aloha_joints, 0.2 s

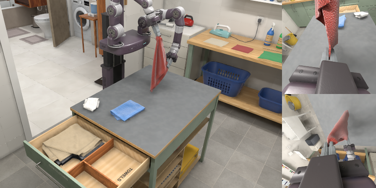R joints -10 -3 -9 127 1 38 106, 410 -126 1340, 45 9 -89, -89 13 -43, 5. L joints 7 61 0 122 -82 -61 -24, 416 38 1037, 20 -85 -49, -95 -6 -29, 7. Torso joints 875. Base. Camera 1362 -1584 1911, -51 69 -52, 79 61 4
[0.121, 1.068, 0.000, 2.137, -1.423, -1.061, -0.417, 0.07, -0.171, -0.055, -0.160, 2.211, 0.015, 0.671, 1.846, 0.06, 0.875, 0.000, 0.000, 0.000]

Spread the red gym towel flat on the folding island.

[0.131, 0.978, 0.010, 2.212, -1.342, -1.001, -0.517, 0.00, -0.114, -0.055, -0.143, 2.234, 0.000, 0.625, 1.928, 0.07, 0.875, 0.000, 0.000, 0.000]
